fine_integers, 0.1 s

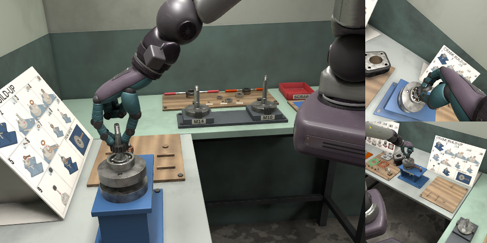R 393 430 222, 2 2 -100, 88 48 3, 11, tips 15 35 123, 24 61 125, 6 61 124, -10 40 65, -21 39 59. Base. Camera -17 837 491, 50 -77 -40, -84 -53 -4
39280,42958,22163,16039,26905,523,1060,1523,3544,12276,2357,6091,12473,641,6117,12449,-995,4035,6532,-2107,3919,5865,0,0,0

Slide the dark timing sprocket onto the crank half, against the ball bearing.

39117,42815,20655,16032,26882,480,1041,1523,3044,12476,2357,6291,12573,641,6317,12549,-995,4034,6632,-2107,3919,5965,-5,0,0
